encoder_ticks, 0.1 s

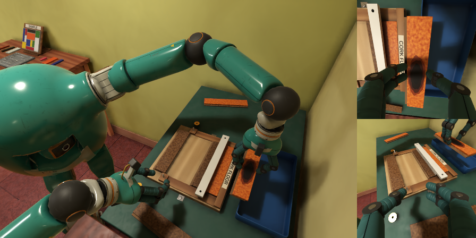R joints 102 21 -51 97 83 -63 76, 399 247 82, -18 77 -62, 97 22 0, 38, tips 0 -29 145, 12 27 146, -12 27 146. L joints -30 122 58 75 115 -89 -143, 499 498 83, -5 -4 -100, 85 53 -7, 37, tips 0 28 145, 12 -27 147, -12 -26 147. Torso joints 303. Base. Camera 700 172 585, -66 34 -68, 49 87 -5
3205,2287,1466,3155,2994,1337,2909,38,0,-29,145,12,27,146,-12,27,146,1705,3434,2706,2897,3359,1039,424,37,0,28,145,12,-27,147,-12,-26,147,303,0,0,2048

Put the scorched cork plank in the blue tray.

3205,2287,1466,3156,2994,1337,2909,38,0,-29,145,12,27,147,-12,27,146,1613,3522,2740,2721,3396,1041,329,23,0,20,143,12,-19,145,-12,-19,145,303,0,0,2048
